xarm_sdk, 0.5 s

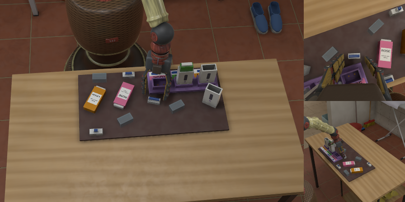R 631 105 884, 26 -11 -96, -40 -92 0, 73. Camera 1551 -171 2442, -49 14 -86, 21 98 4
arm.set_servo_cartesian([630.7, 104.6, 884.0, -179.7, -16.6, -23.8])
arm.set_gripper_position(470)

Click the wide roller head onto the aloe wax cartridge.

arm.set_servo_cartesian([639.7, 101.2, 857.2, -179.8, -16.6, -23.8])
arm.set_gripper_position(238)
